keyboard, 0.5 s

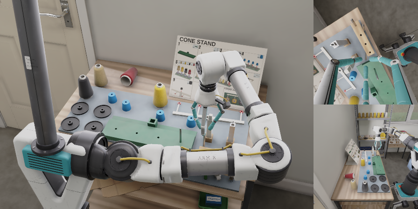R 142 973 921, 0 100 0, -97 0 -25, 26, tips 0 -19 199, 17 10 199, -17 10 200. Base. Camera 1103, -3 68 74, 100 4 0

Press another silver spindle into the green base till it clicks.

> f16 s1 x11 thumb 0 4 1 index -3 -2 0 middle 5 -3 0
